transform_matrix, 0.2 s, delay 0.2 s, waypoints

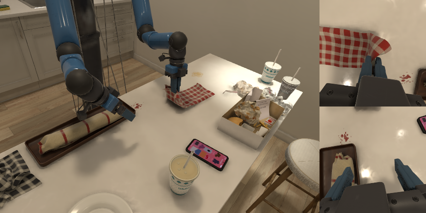R 566 -266 1045, 7 62 -78, 100 -1 8, 94. L 581 37 1020, 15 -5 -99, -19 -98 2, 10. Base. Camera 1043 -637 1560, -49 61 -63, 73 68 9
right matrix: -0.041 0.996 0.073 0.566 0.787 -0.013 0.617 -0.266 0.615 0.083 -0.784 1.045; gripper: 0.094
left matrix: 0.970 -0.186 0.155 0.581 -0.180 -0.982 -0.054 0.037 0.162 0.024 -0.986 1.020; gripper: 0.010
base: 0.000 0.000 0.000

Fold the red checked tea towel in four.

right matrix: -0.041 0.996 0.074 0.566 0.787 -0.013 0.617 -0.266 0.615 0.083 -0.784 1.046
left matrix: 0.970 -0.186 0.155 0.582 -0.180 -0.982 -0.054 0.045 0.162 0.025 -0.986 1.026; gripper: 0.007
